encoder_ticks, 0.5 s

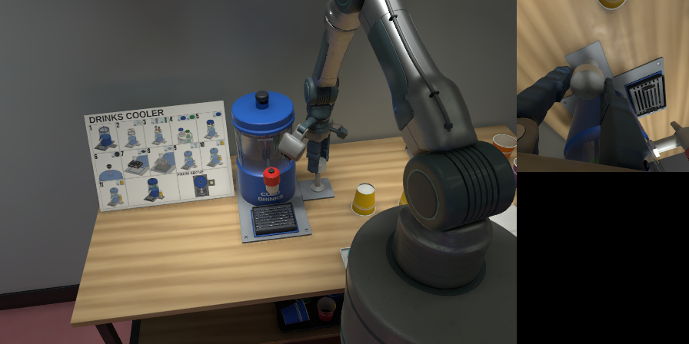R joints 2 51 105 10 28 -48, 550 -1 109, -6 8 -99, -60 79 10, 50. Torso joints 254. Base. Camera -355 441 936, 74 -22 -64, -33 -94 -6
2074,2630,3238,2158,2367,1498,50,254,0,0,2048

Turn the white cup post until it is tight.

2072,2628,3245,2140,2367,1454,57,254,0,0,2048
